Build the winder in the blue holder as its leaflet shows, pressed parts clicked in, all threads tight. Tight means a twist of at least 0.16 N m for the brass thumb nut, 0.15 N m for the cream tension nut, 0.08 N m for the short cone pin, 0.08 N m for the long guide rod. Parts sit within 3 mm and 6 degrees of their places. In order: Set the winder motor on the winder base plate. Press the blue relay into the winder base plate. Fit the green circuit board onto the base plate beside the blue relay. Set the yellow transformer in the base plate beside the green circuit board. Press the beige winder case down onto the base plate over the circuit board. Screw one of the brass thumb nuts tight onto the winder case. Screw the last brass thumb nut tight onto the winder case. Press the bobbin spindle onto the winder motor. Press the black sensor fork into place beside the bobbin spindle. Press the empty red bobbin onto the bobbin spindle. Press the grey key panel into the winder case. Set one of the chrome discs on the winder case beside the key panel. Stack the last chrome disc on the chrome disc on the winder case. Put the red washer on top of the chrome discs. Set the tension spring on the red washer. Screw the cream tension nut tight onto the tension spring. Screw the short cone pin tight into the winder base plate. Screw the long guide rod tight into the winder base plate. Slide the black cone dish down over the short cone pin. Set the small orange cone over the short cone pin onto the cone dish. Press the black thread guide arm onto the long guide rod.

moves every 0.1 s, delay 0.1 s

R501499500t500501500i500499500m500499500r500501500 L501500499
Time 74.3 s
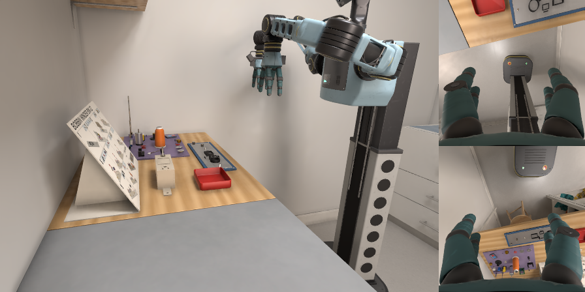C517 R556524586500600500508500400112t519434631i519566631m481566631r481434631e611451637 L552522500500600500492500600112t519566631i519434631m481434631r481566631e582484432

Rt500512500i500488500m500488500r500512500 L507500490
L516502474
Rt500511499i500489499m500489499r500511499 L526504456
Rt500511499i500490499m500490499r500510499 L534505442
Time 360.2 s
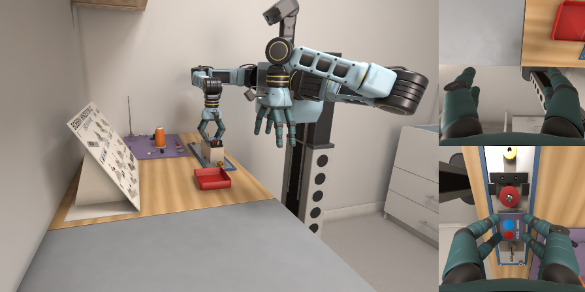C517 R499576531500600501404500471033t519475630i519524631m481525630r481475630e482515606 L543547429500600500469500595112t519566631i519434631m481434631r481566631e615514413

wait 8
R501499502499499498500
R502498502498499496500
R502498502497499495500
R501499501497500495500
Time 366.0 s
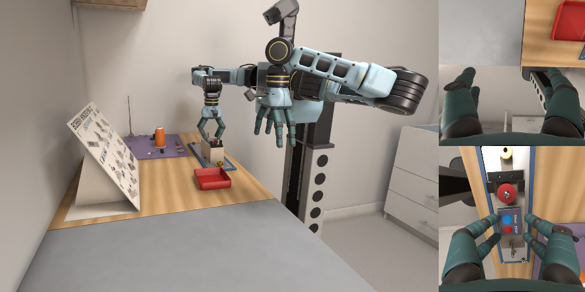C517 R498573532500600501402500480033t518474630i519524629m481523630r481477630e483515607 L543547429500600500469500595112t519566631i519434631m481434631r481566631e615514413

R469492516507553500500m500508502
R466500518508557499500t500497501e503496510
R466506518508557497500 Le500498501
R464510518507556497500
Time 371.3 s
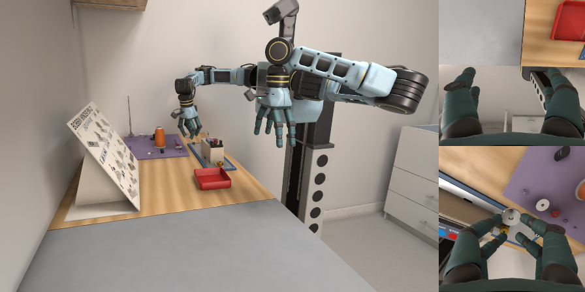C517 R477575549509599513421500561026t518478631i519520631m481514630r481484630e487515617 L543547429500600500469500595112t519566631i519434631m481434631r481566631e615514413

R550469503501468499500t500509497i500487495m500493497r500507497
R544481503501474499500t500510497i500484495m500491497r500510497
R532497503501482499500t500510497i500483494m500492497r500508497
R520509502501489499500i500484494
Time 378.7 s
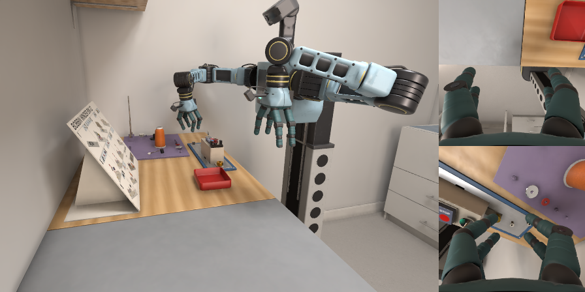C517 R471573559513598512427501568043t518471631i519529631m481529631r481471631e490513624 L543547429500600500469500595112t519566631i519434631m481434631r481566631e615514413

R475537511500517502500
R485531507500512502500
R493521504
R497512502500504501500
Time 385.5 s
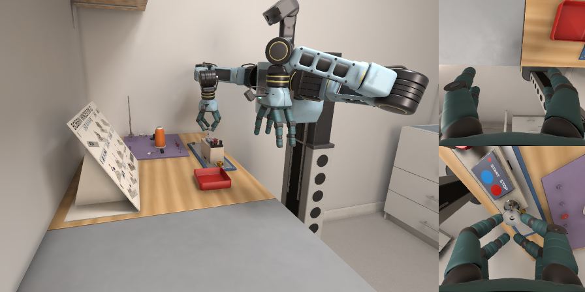C517 R496568550504598517402500521025t518480631i519521631m481511628r481488629e486511617 L543547429500600500469500595112t519566631i519434631m481434631r481566631e615514413

hold
R501503501t500505499i500492498m500499500r500501500
R501503501t500508498i500488496m500493498r500507498
R501503501t500511497i500484495m500490497r500510497
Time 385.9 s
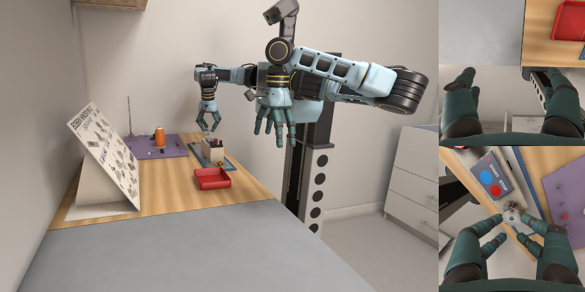C517 R496569550504598517402500522026t518479631i519521631m481516630r481483630e486511617 L543547429500600500469500595112t519566631i519434631m481434631r481566631e615514413

R501503501r500508497
Ri500485496m500496499r500504499
Rt500507498i500488497m500502501r500498501
R500500501t500505499i500491498m500505502r500495502
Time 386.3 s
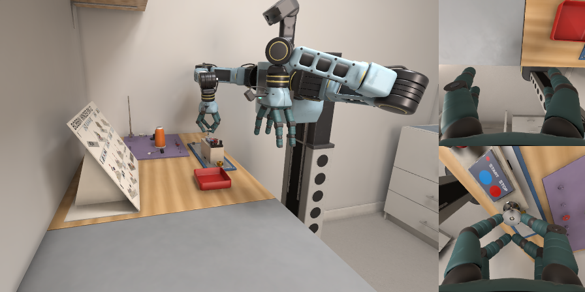C517 R496570550504598517402500522024t518480631i519521631m481507627r481492627e486512616 L543547429500600500469500595112t519566631i519434631m481434631r481566631e615514413

Rt500504499i500492498m500507502r500493502
Rt500503499i500493498m500506502r500494502
Ri500494498m500505501r500495501
Ri500495498m500504501r500496501
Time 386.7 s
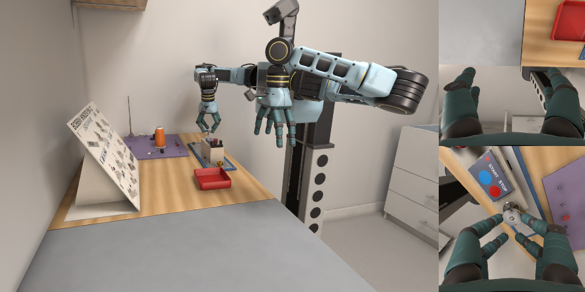C517 R496570550504598517402500521026t518479631i519521631m481514629r481485629e486512617 L543547429500600500469500595112t519566631i519434631m481434631r481566631e615514413

Rt500505499i500493498m500501500r500499500
Rt500507498i500488497m500495499r500505499
R501501501500501500500t500510497i500484495m500491497r500509497
R501504501
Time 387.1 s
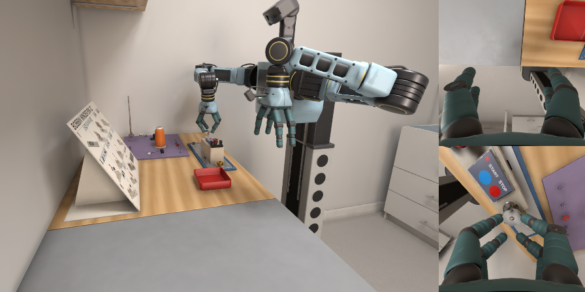C517 R496570550504598517402500522025t518480631i519521631m481514629r481485629e486512617 L543547429500600500469500595112t519566631i519434631m481434631r481566631e615514413

R501510501t500508498i500487496m500497499r500503499
R501515501t500506498i500490497m500502501r500498501
R501514501t500505499i500492498m500505502r500495502
R501511501t500504499i500493498m500506502r500494502
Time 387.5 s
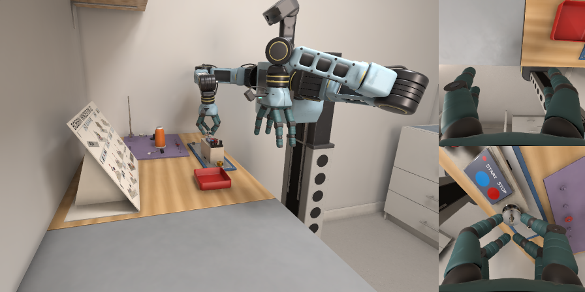C517 R496574550504598517403500522025t518480631i519521631m481509628r481490628e486513616 L543547429500600500469500595112t519566631i519434631m481434631r481566631e615514413

R501506501i500494499m500506502r500494502
R501503500499500500500t500503499i500495498
hold
R501501501t500504499i500493498m500501500r500499500
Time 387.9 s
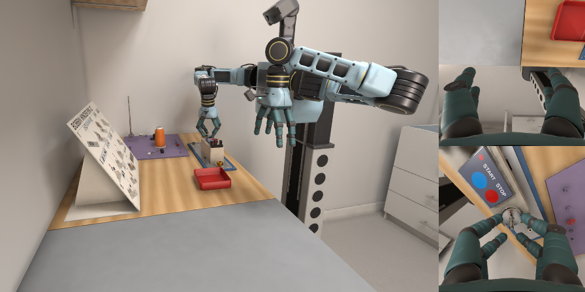C517 R496576550504598517403500522026t518479631i519521631m481515630r481484630e486514616 L543547429500600500469500595112t519566631i519434631m481434631r481566631e615514413

Rt500506499i500490498m500497499r500503499
Rt500508498i500488497m500494498r500506498
Rt500509498i500487496m500493498r500507498
Rt500507498i500489497m500497499r500503499
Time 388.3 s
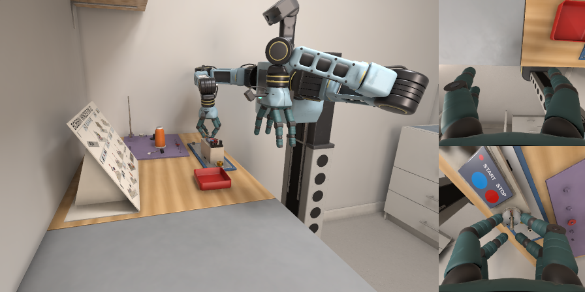C517 R496576550504599517403500522025t518480631i519521631m481512629r481487629e486515617 L543547429500600500469500595112t519566631i519434631m481434631r481566631e615514413

Rt500503499i500494498m500501500r500499500
Rt500499500i500499500m500503501r500497501
Rt500498500i500502500m500505501r500495501
Rt500496500i500504500m500506501r500493501
Rt500491500i500509500m500513501r500487501
Rt500493499m500513501r500488501
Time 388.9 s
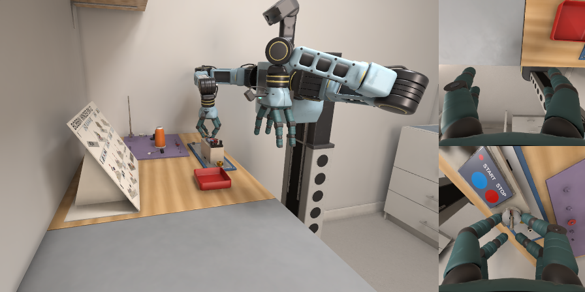C517 R496576550504599517403500522030t518477631i519523632m481515629r481484630e486515617 L543547429500600500469500595112t519566631i519434631m481434631r481566631e615514413

Rt500496500i500504500m500511501r500491501
Rr500495501
hold
hold
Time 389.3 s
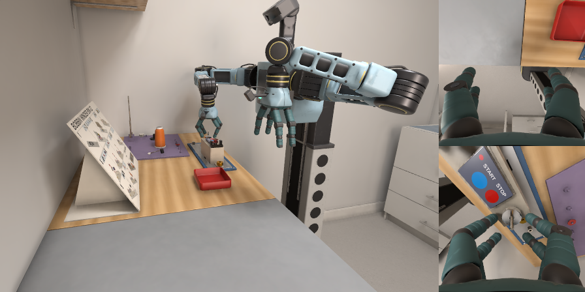C517 R496576550504599517403500522043t518470631i519529632m481528631r481473631e486515617 L543547429500600500469500595112t519566631i519434631m481434631r481566631e615514413

R500487501500501500500t500504499i500494498m500495499r500505499
R499474502500502500500t500515496i500477493m500479494r500522494
R492459506500506500500t500506499i500491498m500493499r500508498
R482455513500509500500t500516495i500477492m500478492r500522492e508481513
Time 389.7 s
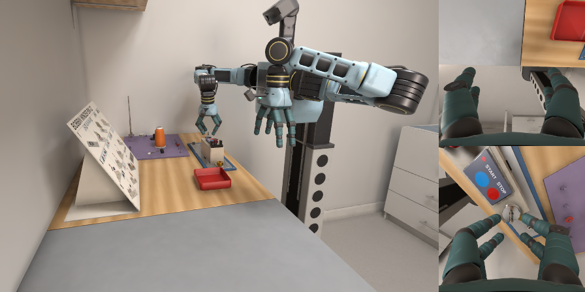C517 R495571550504599516403500524022t518479629i519518629m481518628r481483629e486513617 L543547429500600500469500595112t519566631i519434631m481434631r481566631e615514413

R464469523500514500500t500495502i500509503m500509503r500491503e513487524
R450491533501517500500e516496529
R441514539501519500500
R439529541501520500500
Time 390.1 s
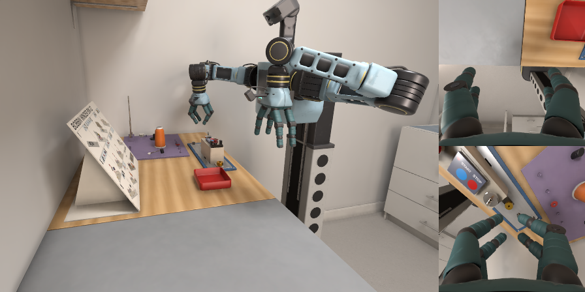C517 R484563557507599515408501538026t518477631i519520630m481520630r481480630e490509624 L544547429500600500469500595112t519566631i519434631m481434631r481566631e615514413

R442537538501519501500
R449540535501518501500
R458539528501514502500r500499500
R468538523500511502500
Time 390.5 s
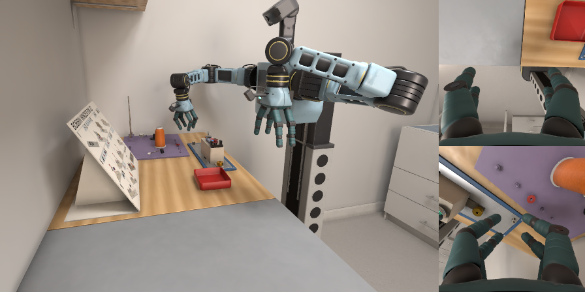C517 R466574570511598514418501557032t518475631i519524631m481525631r481476631e494513630 L543546429500600500469500595112t519566631i519434631m481434631r481566631e615514413

R479533516500508502500
R487528510500506501500
R494519505
hold
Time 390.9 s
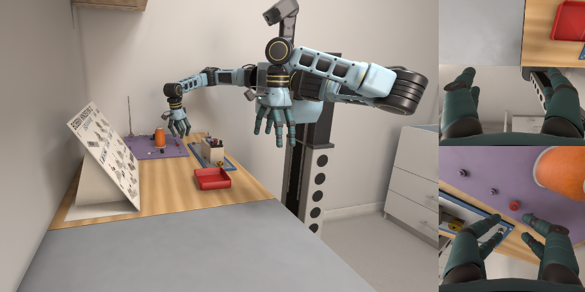C517 R459585575512598513424501564032t518475631i519524631m481525631r481476631e495517630 L543546429500600500469500595112t519566631i519434631m481434631r481566631e615514413

R500504501
R501501501500500501500
hold
hold
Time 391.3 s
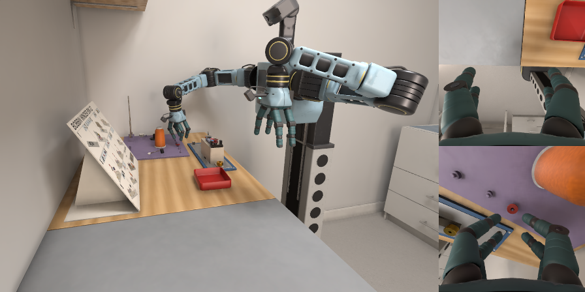C517 R459586575512598513424500565032t518475631i519524631m481525631r481476631e495518630 L543547429500600500469500595112t519566631i519434631m481434631r481566631e615514413

hold
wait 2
R500506501
R500512502
R500516502
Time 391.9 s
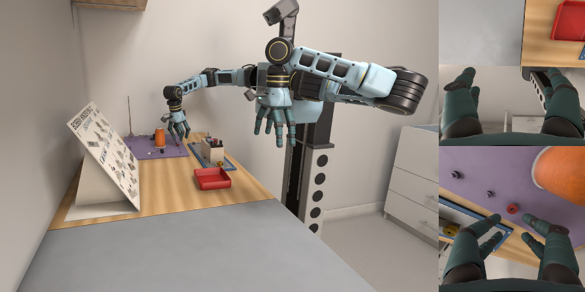C517 R459587575511598513424500565032t518475631i519524631m481525631r481476631e495518630 L543547429500600500469500595112t519566631i519434631m481434631r481566631e615514413

R501517502
R501514501
R501512500
R501508500
